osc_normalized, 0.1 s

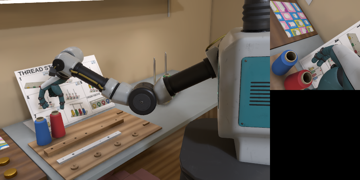R 698 -157 147, 0 0 -100, 100 0 0, 60, tips 15 10 125, 24 84 125, 6 85 126, -10 40 66, -21 39 59. Base. Camera 111 609 523, 28 -90 -34, -96 -28 -5

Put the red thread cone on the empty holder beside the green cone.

[-0.002, -0.003, -0.025, 0.000, 0.000, 0.000, -0.25, 0.000, 0.000, 0.000, 0.000, 0.000, 0.000, 0.000, 0.000, 0.000, 0.000, 0.000, 0.000, 0.000, 0.000, 0.000, 0.000, 0.000, 0.000]
